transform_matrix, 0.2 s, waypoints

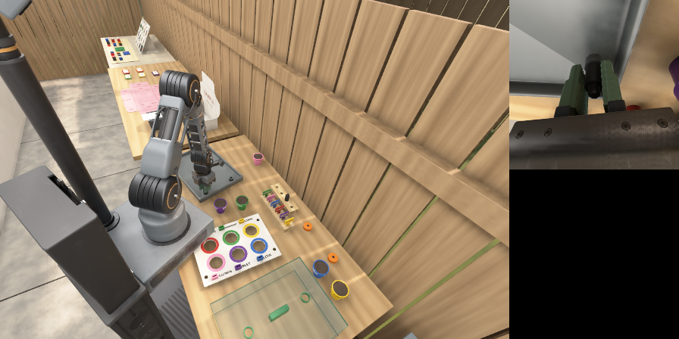R 346 119 847, 0 0 -100, 3 -100 0, 19. Base. Camera -181 -493 1691, 62 41 -67, 59 -80 6
matrix: 0.999 0.033 0.002 0.346 0.033 -0.999 -0.005 0.119 0.002 0.005 -1.000 0.847; gripper: 0.019
base: 0.000 0.000 0.000

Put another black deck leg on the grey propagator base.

gripper: 0.034
base: 0.000 0.000 -0.001
